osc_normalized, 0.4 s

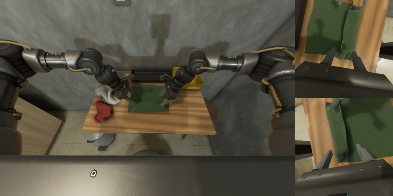R 479 -93 76, -11 44 -89, 99 -1 -13, 76. L 477 93 105, 5 -44 -90, -100 3 -7, 50. Base. Head 0 55. Camera 123 0 602, 57 0 -82, 0 -100 0

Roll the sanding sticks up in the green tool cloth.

[-0.134, 0.081, -0.094, 0.073, -0.153, -0.011, -0.38, -0.140, -0.015, 0.011, -0.086, -0.392, 0.002, 0.09, 0.000, 0.000, 0.000, 0.000, 0.000]
